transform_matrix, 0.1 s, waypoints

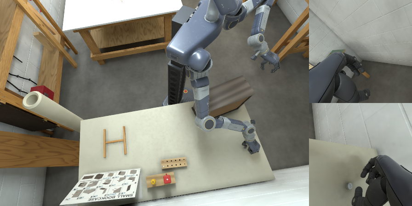R 601 -292 815, -2 -25 -97, 100 -8 0, 12, tips 17 27 106, 17 66 108, 6 43 74, -10 40 66, -21 39 60. L 452 174 1081, 28 0 -96, -96 0 -28, 38, tips 15 -20 124, 24 -73 125, 6 -74 125, -10 -40 66, -22 -39 60. Base. Camera 205 -722 2031, -27 30 -91, 85 53 -8
right matrix: 0.077 0.997 -0.017 0.601 0.964 -0.079 -0.254 -0.292 -0.254 0.003 -0.967 0.815; gripper: 0.012; thumb: 0.017 0.027 0.106; index: 0.017 0.066 0.108; middle: 0.006 0.043 0.074; ring: -0.010 0.040 0.066; little: -0.021 0.039 0.060
left matrix: 0.000 -0.959 0.282 0.452 -1.000 0.000 0.000 0.174 0.000 -0.282 -0.959 1.081; gripper: 0.038; thumb: 0.015 -0.020 0.124; index: 0.024 -0.073 0.125; middle: 0.006 -0.074 0.125; ring: -0.010 -0.040 0.066; little: -0.022 -0.039 0.060
base: 0.000 0.000 0.000

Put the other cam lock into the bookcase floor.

right matrix: 0.075 0.997 -0.016 0.594 0.964 -0.077 -0.253 -0.291 -0.254 0.004 -0.967 0.800; thumb: 0.017 0.028 0.106; middle: 0.006 0.043 0.073
left matrix: -0.001 -0.959 0.282 0.452 -1.000 0.001 0.000 0.174 0.000 -0.282 -0.959 1.081; gripper: 0.039; thumb: 0.016 -0.019 0.124; index: 0.023 -0.074 0.125; middle: 0.006 -0.073 0.126; little: -0.021 -0.039 0.060
